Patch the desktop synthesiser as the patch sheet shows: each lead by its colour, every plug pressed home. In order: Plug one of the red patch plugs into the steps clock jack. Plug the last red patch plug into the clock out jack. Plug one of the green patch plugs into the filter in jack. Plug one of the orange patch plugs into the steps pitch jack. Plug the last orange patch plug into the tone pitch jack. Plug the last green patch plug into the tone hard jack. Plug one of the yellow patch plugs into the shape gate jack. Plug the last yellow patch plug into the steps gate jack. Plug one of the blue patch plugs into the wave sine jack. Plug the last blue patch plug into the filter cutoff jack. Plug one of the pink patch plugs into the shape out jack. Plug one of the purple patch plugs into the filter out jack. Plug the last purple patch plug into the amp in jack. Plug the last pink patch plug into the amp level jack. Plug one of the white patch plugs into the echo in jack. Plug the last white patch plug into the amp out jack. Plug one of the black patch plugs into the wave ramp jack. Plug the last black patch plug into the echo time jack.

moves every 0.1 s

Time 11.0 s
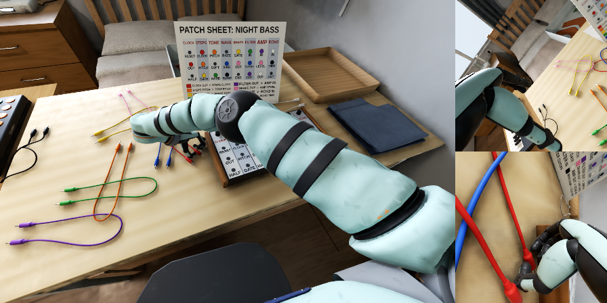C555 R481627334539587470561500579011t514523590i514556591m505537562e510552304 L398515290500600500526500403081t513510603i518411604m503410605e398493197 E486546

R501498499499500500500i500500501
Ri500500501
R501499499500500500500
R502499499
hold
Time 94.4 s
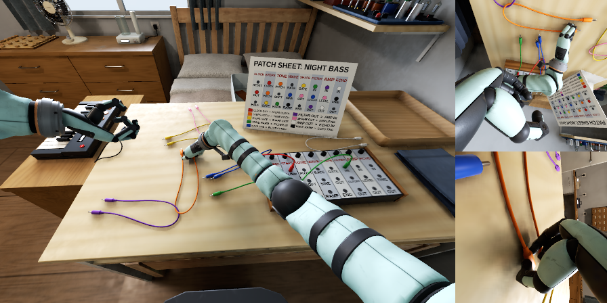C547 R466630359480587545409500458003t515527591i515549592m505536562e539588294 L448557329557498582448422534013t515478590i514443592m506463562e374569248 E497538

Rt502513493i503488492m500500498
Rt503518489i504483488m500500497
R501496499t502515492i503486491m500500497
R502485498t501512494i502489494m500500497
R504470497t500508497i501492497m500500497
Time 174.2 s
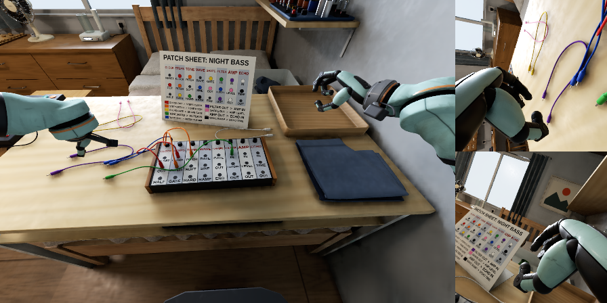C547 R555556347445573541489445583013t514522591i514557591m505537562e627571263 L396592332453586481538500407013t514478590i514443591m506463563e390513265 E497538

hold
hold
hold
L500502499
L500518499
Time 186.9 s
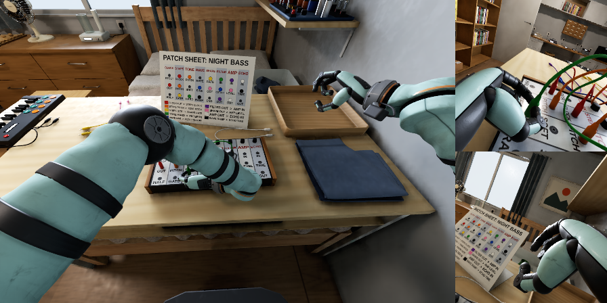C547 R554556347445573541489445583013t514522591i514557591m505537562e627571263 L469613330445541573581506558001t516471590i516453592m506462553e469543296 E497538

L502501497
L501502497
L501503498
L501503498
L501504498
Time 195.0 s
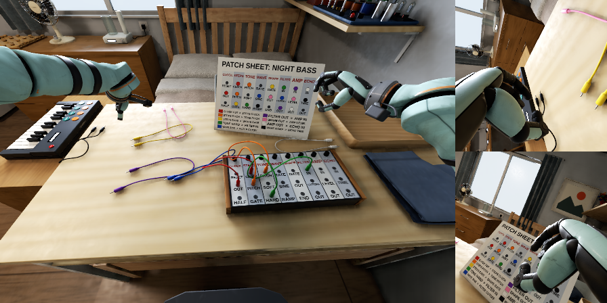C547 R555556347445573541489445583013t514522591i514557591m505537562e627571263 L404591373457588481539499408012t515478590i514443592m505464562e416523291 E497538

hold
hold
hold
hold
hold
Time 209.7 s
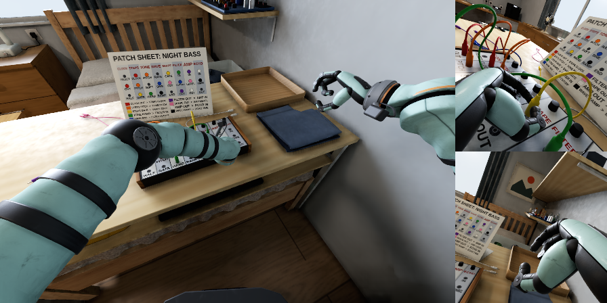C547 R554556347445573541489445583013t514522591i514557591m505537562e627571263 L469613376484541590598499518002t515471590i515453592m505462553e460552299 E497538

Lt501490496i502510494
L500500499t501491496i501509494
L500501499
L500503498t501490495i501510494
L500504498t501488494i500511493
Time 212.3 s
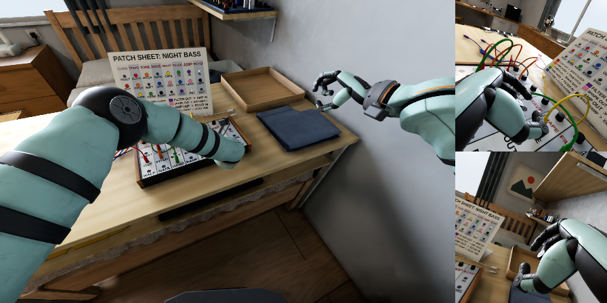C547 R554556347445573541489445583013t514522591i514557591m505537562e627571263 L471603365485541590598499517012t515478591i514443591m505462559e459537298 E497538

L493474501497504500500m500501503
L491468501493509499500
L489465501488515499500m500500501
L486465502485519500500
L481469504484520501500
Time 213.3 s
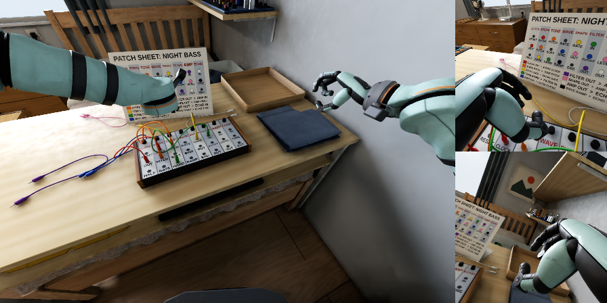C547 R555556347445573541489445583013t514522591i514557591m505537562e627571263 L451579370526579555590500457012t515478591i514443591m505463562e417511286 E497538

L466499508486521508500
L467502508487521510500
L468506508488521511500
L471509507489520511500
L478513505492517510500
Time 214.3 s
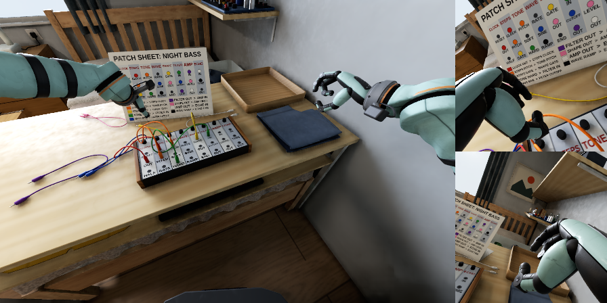C547 R555556347445573541489445583013t514522591i514557591m505537562e627571263 L429589374521597514557499418012t515478591i514443591m505463562e406519284 E497538

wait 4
L500499499
hold
L500499499
hold
hold
hold
B499506495
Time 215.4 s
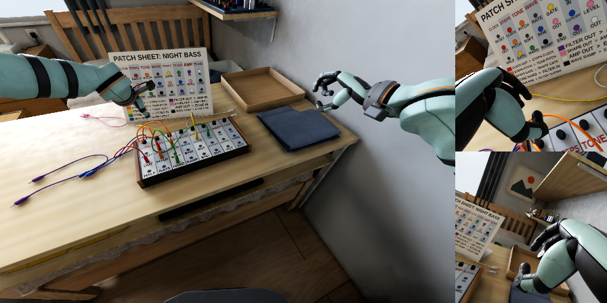C547 R555556347445573541489445583013t514522591i514557591m505537562e627571263 L429589374521597514557499418012t515478591i514443591m505463562e406519284 E497538

B498517487
B497529480
B497540473
B496549466
B496555461
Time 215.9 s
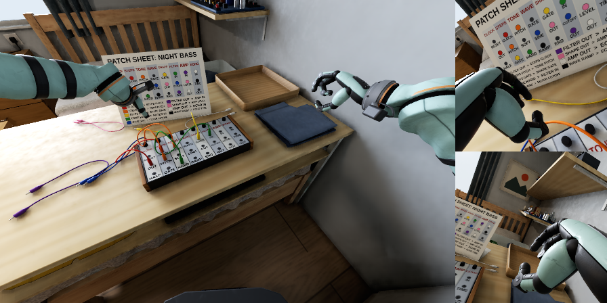C547 R554556347445573541489445583013t514522591i514557591m505537562e626571264 L428589374521597514557499418012t515478591i514443591m505463562e405519284 E497538

B496560457
B496562456
B496562457
B496559459
B496553462
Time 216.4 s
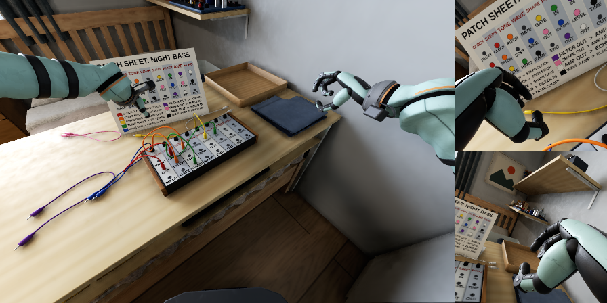C547 R555556347445573541489445583013t514522591i514557591m505537562e628571263 L429589375521597514557499418012t515478591i514443591m505463562e407519285 E497538

B496546467
B497537474
B498526482
B498513491
hold
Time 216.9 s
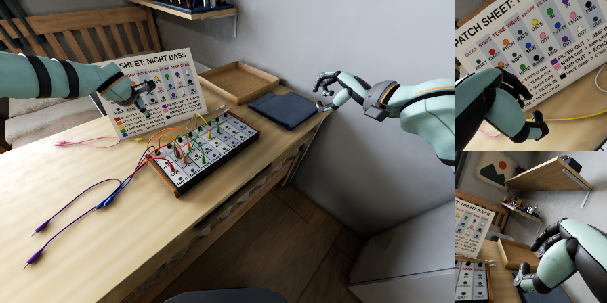C547 R555556347446573541489445583013t514522591i514557591m505537562e629571263 L430590375522597514557499418012t515478591i514443591m505463562e408519284 E497538

hold
hold
hold
hold
hold
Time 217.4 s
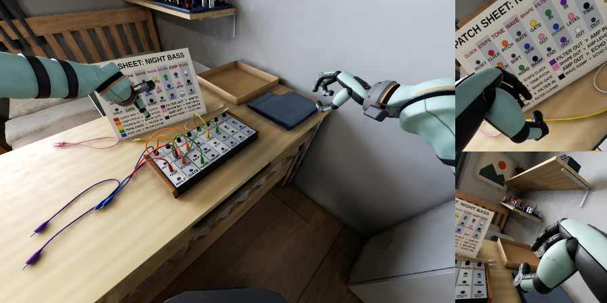C547 R555556347445573541489445583013t514522591i514557591m505537562e627571263 L429589374521597514557499418012t515478591i514443591m505463562e406519284 E497538

hold
hold
L491495501499504503500
L480493504497509506500
L469492507495514509500
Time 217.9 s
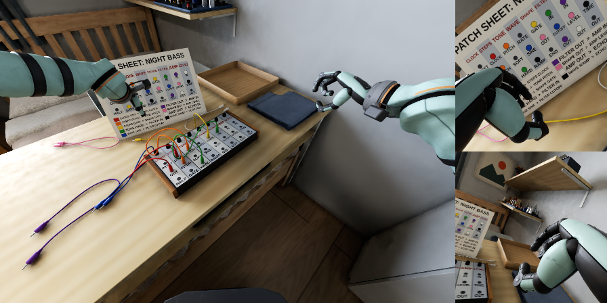C547 R555556347445573541489445583013t514522591i514557591m505537562e627571263 L424588375517598510552500414012t515478591i514443591m505463562e405519284 E497538

L460492510494518512500
L460503509495519514500
L466518508496520515500
L477531505497520516500
L488540502498520516500
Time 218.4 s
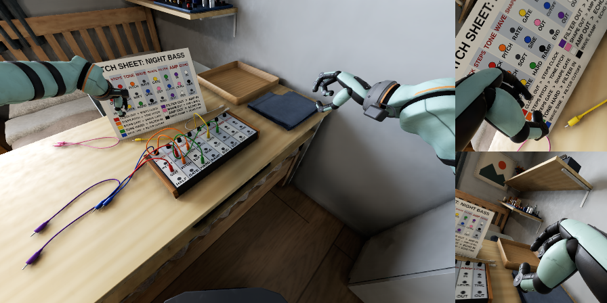C547 R555556347445573541489445583013t514522591i514557591m505537562e627571263 L405595380493600498517499402012t515478591i514443591m505463562e404530287 E497538

L494544500500519515500
L497545499501519515500
L498539498501515512500
L498531498501511508500
L498523499501506504500
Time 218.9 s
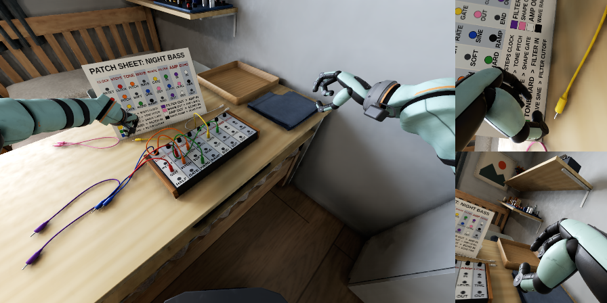C547 R555556347445573541489445583013t514522591i514557591m505537562e627571263 L402618380469595504486499401012t515478591i514443591m505463562e405542290 E497538

L499516499
L499507498
L501501498501500500500
hold
hold
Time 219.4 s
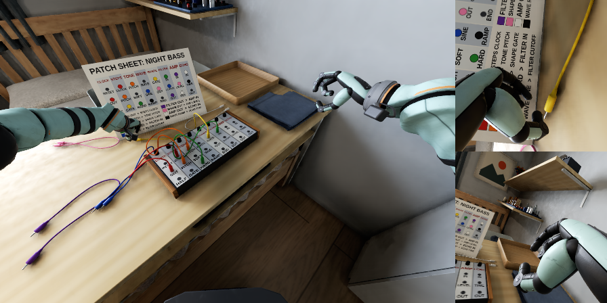C547 R555556347445573541489445583013t514522591i514557591m505537562e627571263 L402623381468595505485500401012t515478591i514443591m505463562e406546290 E497538

L500498498
hold
hold
L499498497
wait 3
L503500498
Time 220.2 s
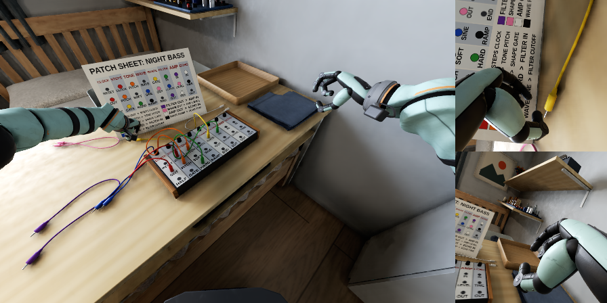C547 R555556347445573541489445583013t514522591i514557591m505537562e627571263 L402623380468595505485500401012t515478591i514443591m505463562e406545290 E497538

L505502498500500499500
L505505499500501499500
L504509499
L503510498
L501509498500500500500
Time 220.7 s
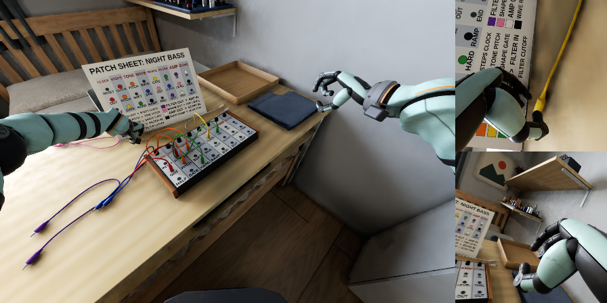C547 R555556347445573541489445583013t514522591i514557591m505537562e627571263 L404627381469595505484500401012t515478591i514443591m505463562e407548291 E497538

L501507498
L501505498
L500502498
L500501498
hold
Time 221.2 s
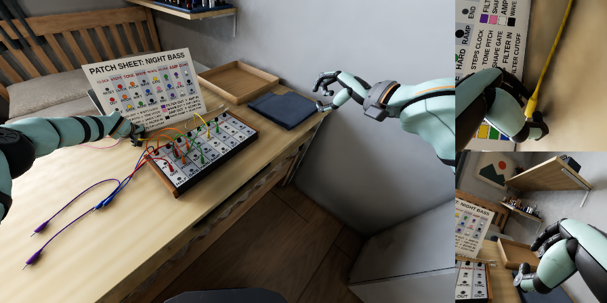C547 R555556347445573541489445583013t514522591i514557591m505537562e627571263 L404630381469595505484500401012t515478591i514443591m505463562e408551292 E497538

hold
hold
Lt500495500i500505500
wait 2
Li501505500
Li501505500
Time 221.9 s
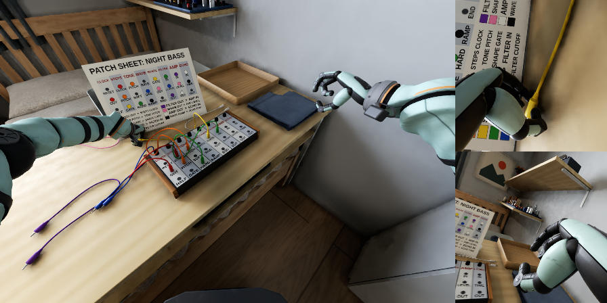C547 R555556347445573541489445583013t514522591i514557591m505537562e627571263 L404630381469595505484500401005t515473591i515448591m505463562e408551292 E497538

Lt500499500
Lt500502500i499500500
Lt501494496i501506496m500500499
Lt502487492i503512492m500500497
Lt502482489i503516489
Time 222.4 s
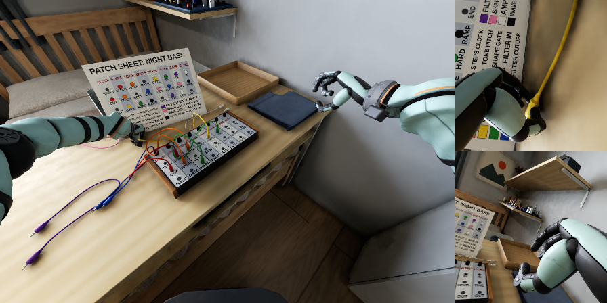C547 R555556347445573541489445583013t514522591i514557591m505537562e627571263 L404630381469595505484500401002t515472589i516452590m505463561e408551292 E497538

L500498498t502485492i503513492m500500497
Lt501488495i502511495m500500497
Lt500493498i501507498
Li501507497m500500497
hold
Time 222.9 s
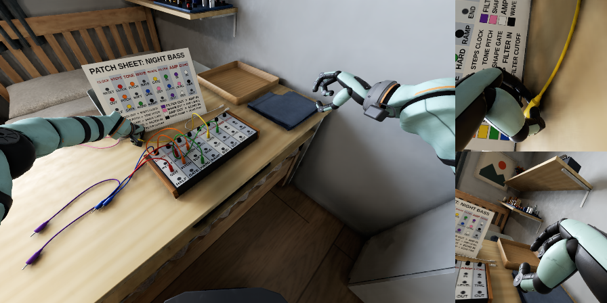C547 R555556347445573541489445583013t514522591i514557591m505537562e627571263 L404630381469595505484500401001t514472590i516452591m506463557e408551292 E497538

Lt501492496m500500498
Lt502492496m500500498
hold
hold
L501487497m500499499
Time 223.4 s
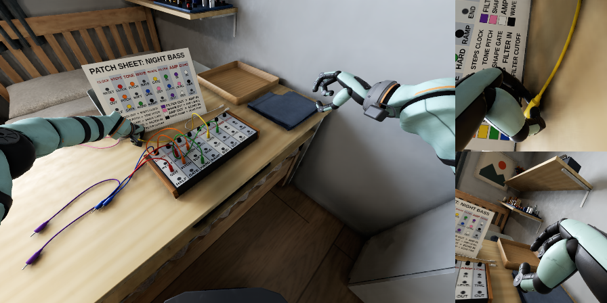C547 R555556347445573541489445583013t514522591i514557591m505537562e627571263 L404630381469595505484500401001t515472590i515452591m506463554e408551292 E497538

L502475497500499499500
L503462496499495496500
L503452496499490493500
L503448496499484488500t501490495i502509494
L503447495500479485500t501488494i502511493
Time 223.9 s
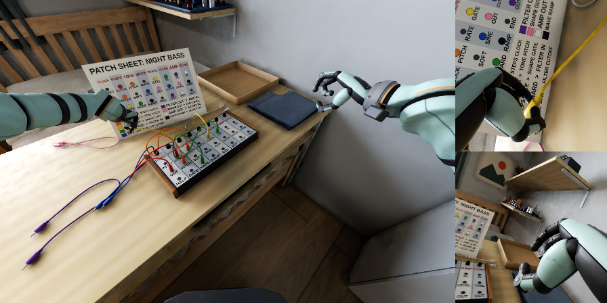C547 R555556347445573541489445583013t514522591i514557591m505537562e627571263 L405610380479598501499500400002t515472590i515452591m506462553e404537288 E497538

L505448493501477484500t502487493i503512492
L508450491502476483500t502485492i502514491e498469489
L514452487504476483500t503484490i502516489
L519456482505477485500t503483490
L526465477506477485500
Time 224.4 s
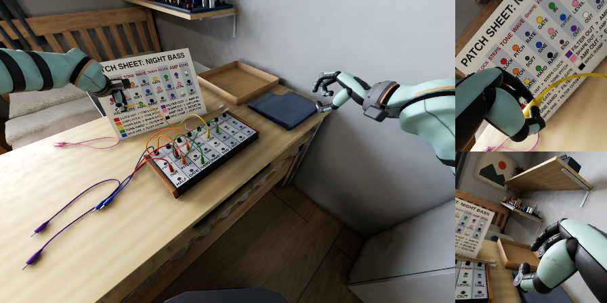C547 R555556347445573541489445583013t514522591i514557591m505537562e627572263 L413584374509599505543501410001t515471589i516453591m506462553e401519280 E497538

L533474473508477485500
L537482471509477487500
L539489469510476487500
L541495468511476488500
L542500468512477489500
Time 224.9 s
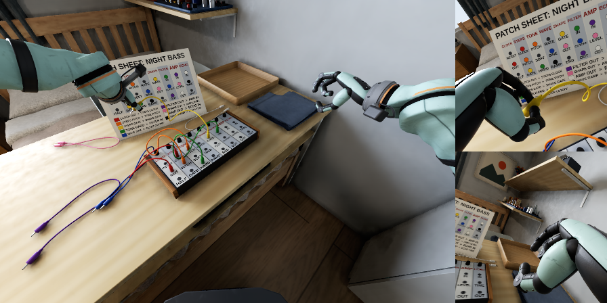C547 R555556347445573541489445583013t514522591i514557591m505537562e627572263 L434575360525591533578501438001t515471589i516453591m506462553e402507274 E497538

L542504468513477491500
L542506468514477492500
L542510468515477493500
L541516469515477495500
L538524472515476496500
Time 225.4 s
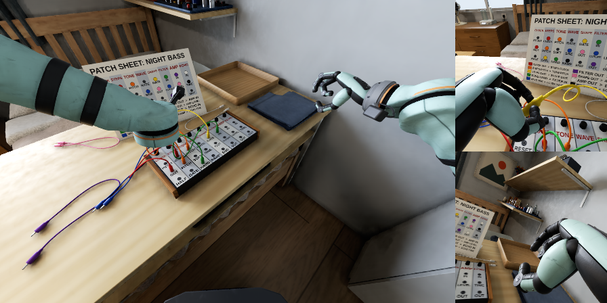C547 R555556348445573541489445583013t514522591i514557591m505537562e627572263 L457579344515573566597500478000t515470589i516453591m506462553e422504284 E497538

L534532476516476498500
L526541482516477500500
L518545487516478501500
L511542491513482501500t502488493i503513491m500500499
L506535493509487501500t501492496i501509494
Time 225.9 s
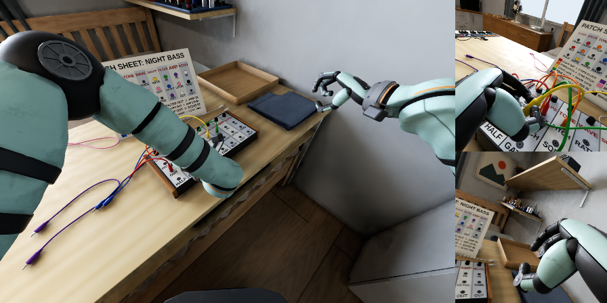C547 R554556347445573541489445583013t514522591i514557591m505537562e627571263 L468600337483550585598501520000t515471589i516453591m506462553e455524296 E497538

L503525495505493500500t501494498i501507496
L501516497
L500508498t501493497
hold
L499499499
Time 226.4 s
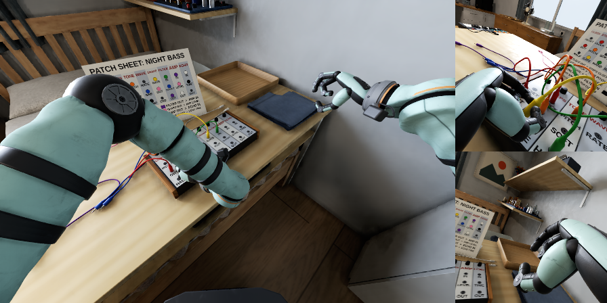C547 R554556347445573541489445583013t514522591i514557591m505537562e627571263 L470609336477546586597500526002t515472590i516453591m506462552e461533298 E497538

hold
hold
hold
hold
L498499500
hold
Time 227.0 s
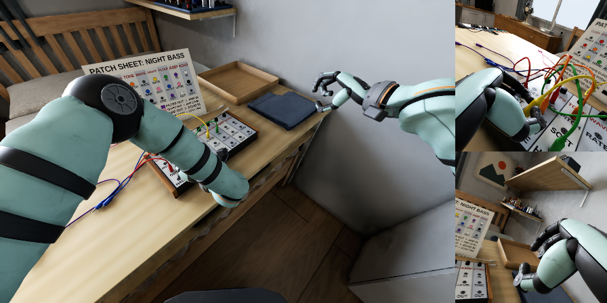C547 R554556347445573541489445583013t514522591i514557591m505537562e627571263 L469609336477547585597500526002t515472590i515453591m506462552e460533298 E497538

hold
hold
hold
L500500501501500502500
L500502504501500505500
L500504505502500506500
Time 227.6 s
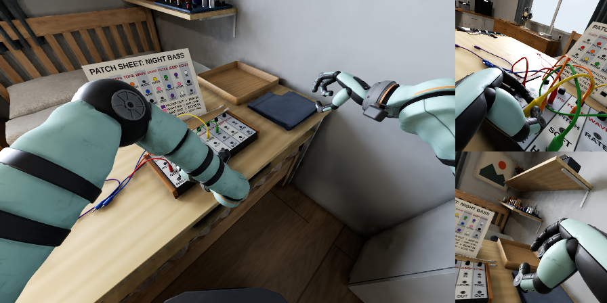C547 R554556347445573541489445583013t514522591i514557591m505537562e627571263 L470610337475545586596504526002t516472590i515453591m506462552e462535298 E497538

L500505505502501506500
L500503504502501505500
L499501502502500504500
L499500500
hold
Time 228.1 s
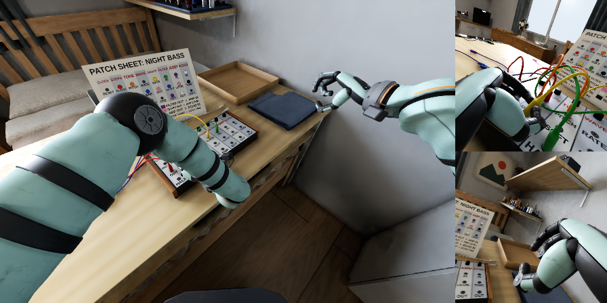C547 R554556347445573541489445583013t514522591i514557591m505537562e627571263 L470612339472540587596511526002t516472590i515453591m506462552e467539297 E497538

hold
L498500499
L496502500
L496502500
L496501500
L497501500
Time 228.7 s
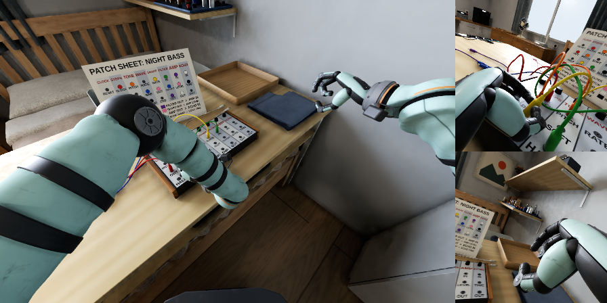C547 R554556347445573541489445583013t514522591i514557591m505537562e627571263 L468613340472540587596511526002t516472590i515453591m506462552e466540297 E497538

L497501500
L498500499
hold
hold
L500500499
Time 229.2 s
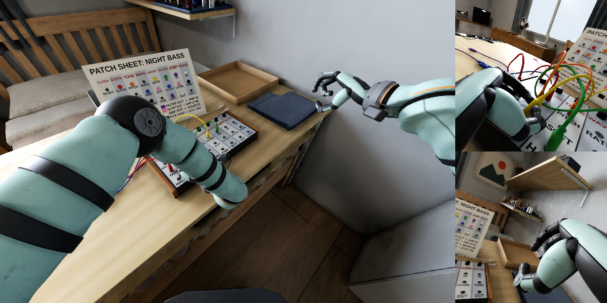C547 R554556347445573541489445583013t514522591i514557591m505537562e627572263 L468614340472540587596511526002t516472590i516453591m506462552e466540297 E497538

L500499498
L500498496
L500497495t499492497i502508495
L501497495
L500498495
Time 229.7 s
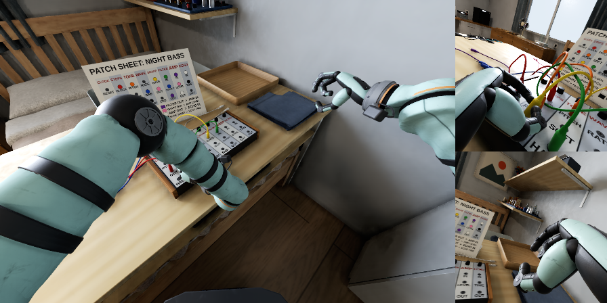C547 R554556347445573541489445583013t514522591i514557591m505537562e627571263 L469614338472540587596511526002t516472590i517453591m506462552e467540297 E497538

L500498495t499493497
L500498495t499492496
L500499495t500489495i501510493
Lt500487494i501512492
Lt500485492i502513491
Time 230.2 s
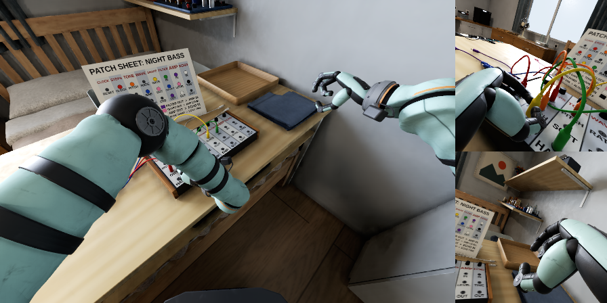C547 R554556347445573541489445583013t514522591i514557591m505537562e627571263 L469613337472540587596511526002t516472591i515453591m506462552e467539297 E497538

Lt501484490i504515489
Lt501482489i504516488
hold
L500499498
L500500497
